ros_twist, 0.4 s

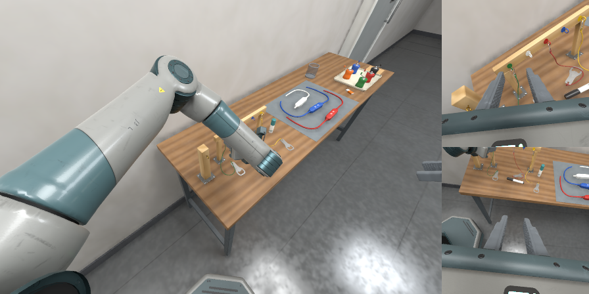R 436 -487 375, 46 46 -76, 70 -71 0, 36. L 665 7 194, 77 42 -49, 36 -91 -21, 50. Base. Camera 133 3 756, 66 7 -75, 10 -100 0

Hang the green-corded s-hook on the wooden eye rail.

right_twist: {linear: {x: 0.000, y: 0.001, z: 0.000}, angular: {x: 0.00, y: 0.00, z: 0.00}}
right_gripper: {position: 0.036}
left_twist: {linear: {x: -0.056, y: -0.069, z: 0.143}, angular: {x: -0.27, y: 0.49, z: 0.00}}
left_gripper: {position: 0.056}
cmd_vel: {linear: {x: 0.000, y: 0.000}, angular: {z: 0.000}}
